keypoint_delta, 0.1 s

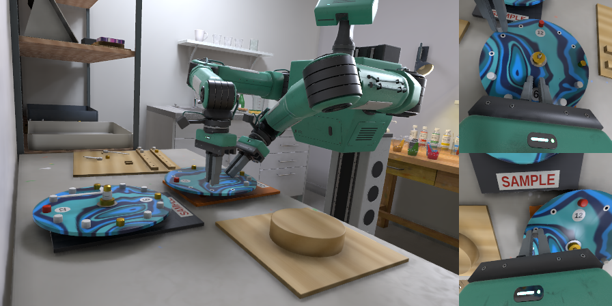R -25 224 779, 0 100 0, -65 0 76, 12. L 23 240 921, -60 72 -35, -51 0 86, 13. Base. Camera 292, 2 19 98, 100 -8 0

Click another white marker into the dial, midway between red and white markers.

R499501500493500509508500491 L499509498504505502504505502 B500500500
